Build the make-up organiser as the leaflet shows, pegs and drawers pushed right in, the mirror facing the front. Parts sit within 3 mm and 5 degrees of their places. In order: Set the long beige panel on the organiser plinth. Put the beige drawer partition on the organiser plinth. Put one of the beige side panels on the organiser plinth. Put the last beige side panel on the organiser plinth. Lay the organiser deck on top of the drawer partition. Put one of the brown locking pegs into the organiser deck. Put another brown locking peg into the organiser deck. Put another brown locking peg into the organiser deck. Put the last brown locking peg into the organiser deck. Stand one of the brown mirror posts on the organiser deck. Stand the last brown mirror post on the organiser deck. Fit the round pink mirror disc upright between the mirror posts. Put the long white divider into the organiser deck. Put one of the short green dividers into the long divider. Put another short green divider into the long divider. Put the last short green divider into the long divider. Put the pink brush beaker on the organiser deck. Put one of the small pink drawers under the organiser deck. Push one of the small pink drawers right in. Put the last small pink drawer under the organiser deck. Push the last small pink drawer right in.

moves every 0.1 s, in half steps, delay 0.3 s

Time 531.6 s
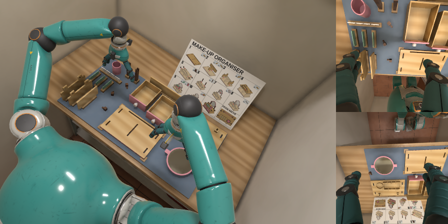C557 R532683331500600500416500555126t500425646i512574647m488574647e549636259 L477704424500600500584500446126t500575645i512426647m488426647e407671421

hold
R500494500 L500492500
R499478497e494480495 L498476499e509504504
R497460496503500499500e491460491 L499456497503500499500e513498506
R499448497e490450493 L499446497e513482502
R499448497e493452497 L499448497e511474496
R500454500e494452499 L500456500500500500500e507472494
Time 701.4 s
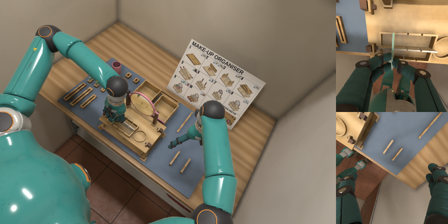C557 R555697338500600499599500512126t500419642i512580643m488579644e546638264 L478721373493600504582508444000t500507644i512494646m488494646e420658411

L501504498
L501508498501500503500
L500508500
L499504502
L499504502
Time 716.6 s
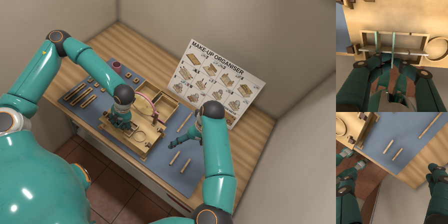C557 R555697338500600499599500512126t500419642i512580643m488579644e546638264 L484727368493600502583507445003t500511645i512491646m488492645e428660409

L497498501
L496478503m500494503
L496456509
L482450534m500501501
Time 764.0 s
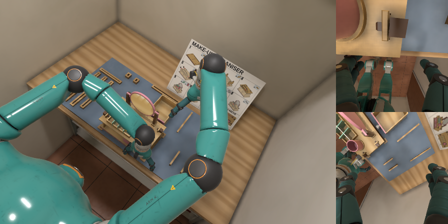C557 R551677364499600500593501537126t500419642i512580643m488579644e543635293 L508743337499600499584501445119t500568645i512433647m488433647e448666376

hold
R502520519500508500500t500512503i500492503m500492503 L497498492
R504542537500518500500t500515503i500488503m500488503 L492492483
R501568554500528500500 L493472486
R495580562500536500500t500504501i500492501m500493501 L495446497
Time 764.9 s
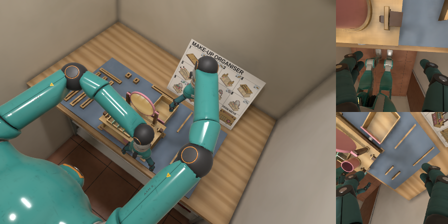C557 R551692377499600499599501514117t500433645i512567646m488567647e540642303 L507735335499600499584500445118t500568645i512433647m488433647e447662375

R443584542502546501500t500501500i500500501m500500501 L407484560
R438586537500546500500i500501500m500501500 L410490568
R437580535500546500500 L421488578
R439576531503544499500 L429488586
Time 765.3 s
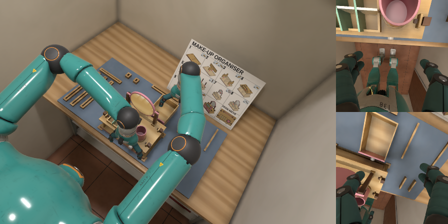C557 R542711388499600500598501480112t500434646i512563647m488563647e536651312 L491724343499600499584500445118t500568645i512433647m488433647e433653383

R457564522503532499500 L440488593e409498524
R477552511500518500500 L453488599
R491528505 L468488606
R498508504502502501500 L477490609
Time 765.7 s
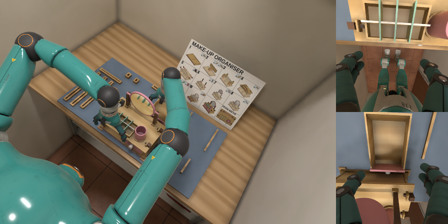C557 R529728395499600500586501449114t500434645i512565647m488565647e530659320 L475721361499600499584500445118t500568645i512433647m488433647e411653394

R500500500 L485490612
L491490613
L494490612
L494492610
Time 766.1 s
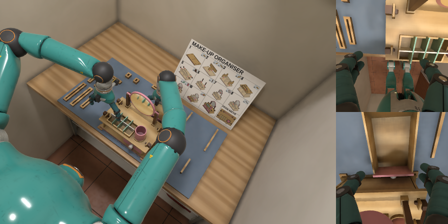C557 R527734396499600501583501444114t500434645i512565647m488565647e528662322 L468719384499600498584500445118t500568645i512433647m488433647e396654397

L494490612e506502501
L492490611e513504500
L493490609
L494494601
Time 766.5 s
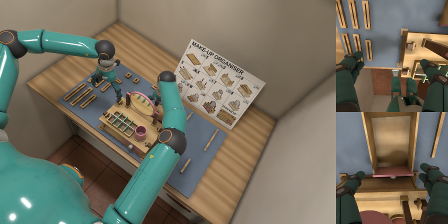C557 R527734396499600501583501444114t500434645i512565647m488565647e529662322 L466717408499600498584500445118t500568645i512433647m488433647e393657398

L496508573
L498522541
L499518517
L500506504
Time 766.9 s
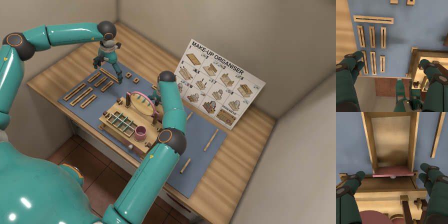C557 R527734396499600501583501444114t500434645i512565647m488565647e528662322 L465715431499600498584500445118t500568645i512433647m488433647e398659398

hold
hold
hold
hold
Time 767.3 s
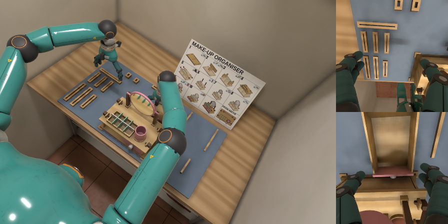C557 R527733396499600501583501444114t500434645i512565647m488565647e528662322 L465718434499600499584500445118t500568645i512433647m488433647e400662399

R500514500 L500500500
R500526500
R500532500
R499528502e495510506
R499528502
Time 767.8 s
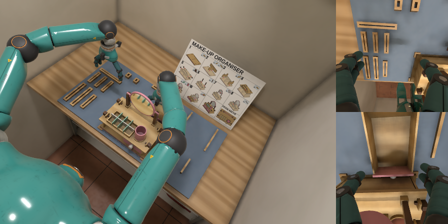C557 R527734396499600501583501444114t500434645i512565647m488565647e529662322 L465718434499600499584500445118t500568645i512433647m488433647e400662399

R498526499
R501518498
hold
hold
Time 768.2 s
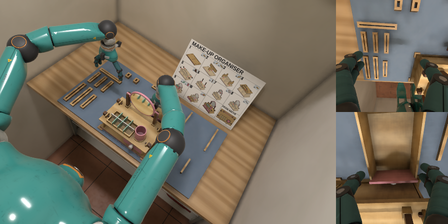C557 R527741396499600501583501444114t500434645i512565647m488565647e528665323 L465718434499600499584500445118t500568645i512433647m488433647e400661399

Rt500504500i500496500m500496500
Rt500505500i500495500
Ri500495500m500496500
Rt500503500i500495500m500496500
Ri500495500m500496500
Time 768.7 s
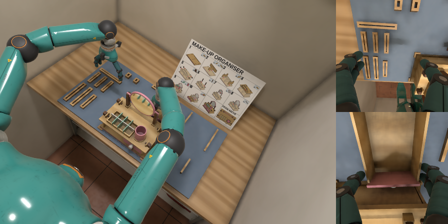C557 R527743396499600501583501444112t500435645i512565647m488565647e528666323 L465718434499600499584500445118t500568645i512433647m488433647e400662399

Rt500502500i500501500m500496500
Rt500498500i500501500m500495500
Rt500499500i500499500m500500499
Rt500512502i500488501m500491501
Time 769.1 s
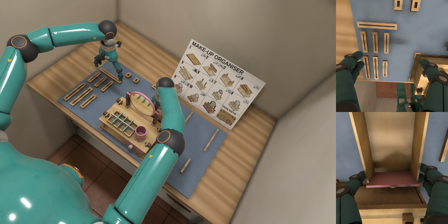C557 R527743396499600501583501444102t500440645i512559647m488560647e528666323 L465718434499600499584500445118t500568645i512433647m488433647e400662399

Rt500528501i500478501m500482501
R500498500t500538498i500471500m500472500
R500480500m500472500
R500458500t500537497i500470499m500470499
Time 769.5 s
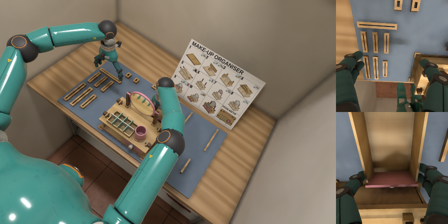C557 R527743396499600501583501444101t500439646i512558647m488558646e528666323 L465718434499600499584500445118t500568645i512433647m488433647e400661399

R500434500
R500420500
R502410501
R502410501
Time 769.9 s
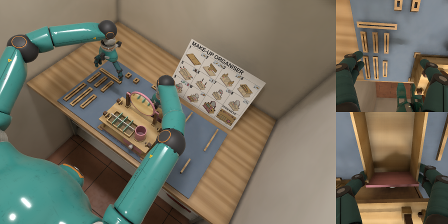C557 R527739396499600501583501444097t500442646i512557647m488556647e528664323 L465718434499600499584500445118t500568645i512433647m488433647e400662399

R502410501
R500412500
R500412500
R502412501
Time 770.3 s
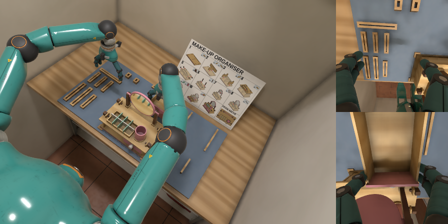C557 R527720396499600501583502444097t500442646i512557647m488556646e527656321 L465718434499600499584500445118t500568645i512433647m488433647e400661399

R500410500
R499414502
R500426500
R497446496
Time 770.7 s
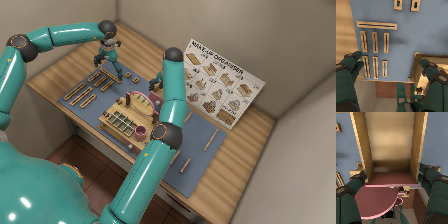C557 R528701396499600501583502445097t500442646i512557647m488557646e522650321 L465718434499600499584500445118t500568645i512433647m488433647e400661399

R497470496e455516521
hold
hold
hold
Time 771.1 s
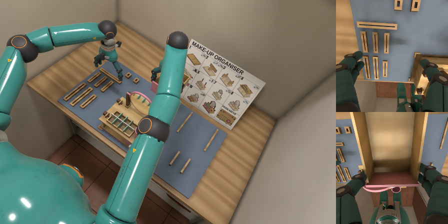C557 R527685395498600501583502445097t500442646i512557647m488556646e512650325 L465718434499600499584500445118t500568645i512433647m488433647e400662399

hold
hold
R502478492
R501460483
R503468479498502499500
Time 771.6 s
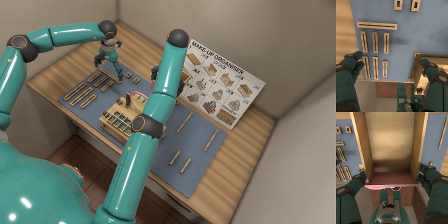C557 R527684395499600501583502445097t500442646i512557647m488556646e509651327 L465718434499600499584500445118t500568645i512433647m488433647e400662399

R500490476
R499500475502500501500
R497500474e561466451
R496502476e542482467
